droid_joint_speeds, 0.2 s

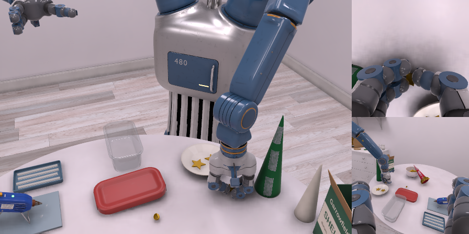R joints 42 38 6 97 66 78 -54, 505 -277 350, 46 89 -7, 89 -46 1, 115, tips 0 -72 116, 15 70 117, -15 70 117. L joints 19 70 7 75 129 -38 -42, 554 260 15, 3 6 -100, 39 -92 -4, 2, tips 0 14 108, 15 -9 110, -16 -12 111. Torso joints 234. Camera 1118 373 623, -74 -34 -58, -42 91 0

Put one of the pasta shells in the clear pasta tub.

[0.00, 0.00, 0.00, 0.01, 0.00, 0.00, 0.00, 0.00, 0.000, 0.000, 0.000, 0.000, 0.000, 0.000, 0.000, 0.000, 0.000, -0.01, -0.09, 0.02, 0.07, 0.01, -0.03, 0.01, 1.00, 0.000, 0.000, 0.000, 0.000, 0.000, 0.000, 0.000, 0.000, 0.000, 0.000]
